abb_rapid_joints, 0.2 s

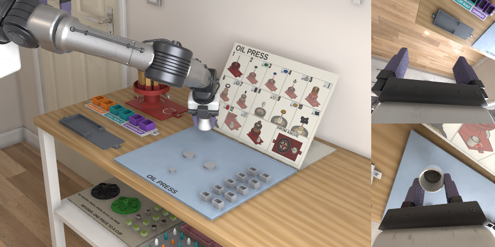R joints 36 79 -63 93 80 -45 -6, 455 -536 77, 32 10 -94, 33 -94 1, 43. L joints 98 13 -81 113 101 -97 94, 378 -30 387, 0 0 -100, -12 -99 0, 94. Torso joints 461. Base. Camera -989 -1202 837, 80 41 -44, 46 -89 1
T_ROB_R: MoveAbsJ [36.2,78.8,-63.3,92.9,80.3,-44.8,-6.1], vmax, fine, tool0;
T_ROB_R: g_MoveTo 43.0;
T_ROB_L: MoveAbsJ [98.2,13.5,-81.2,112.8,101.4,-96.9,93.7], vmax, fine, tool0;
T_ROB_L: g_MoveTo 94.0;
Set_torso [461.1];
Set_base [0.0,0.0,0.0];

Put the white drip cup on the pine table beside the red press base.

T_ROB_R: MoveAbsJ [39.1,74.1,-63.8,95.3,74.6,-48.7,-0.3], vmax, fine, tool0;
T_ROB_R: g_MoveTo 40.7;
T_ROB_L: MoveAbsJ [98.2,13.5,-81.2,112.8,101.5,-96.9,93.7], vmax, fine, tool0;
Set_base [0.0,0.1,0.0];
